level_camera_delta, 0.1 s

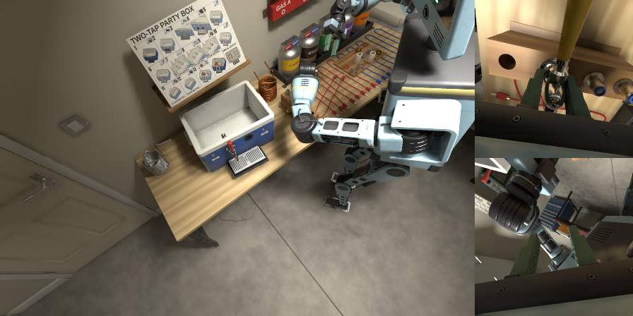R 321 738 922, -29 44 -85, 75 66 8, 42. L 203 950 816, 1 100 1, -58 0 81, 28. Base. Camera 1079, -14 87 46, 99 16 0

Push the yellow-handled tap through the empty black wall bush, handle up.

R500500500 L499500500500500500472 B500500500
